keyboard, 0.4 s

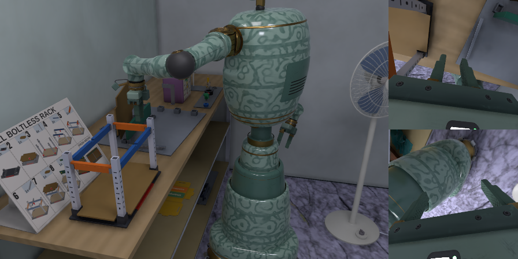R 494 967 1850, -35 87 -35, 61 49 62, 110. L -232 570 1356, 1 100 -1, 19 1 98, 30. Base. Camera 1566, -1 42 91, 100 2 0

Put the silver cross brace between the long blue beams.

L> d6 f78 w49
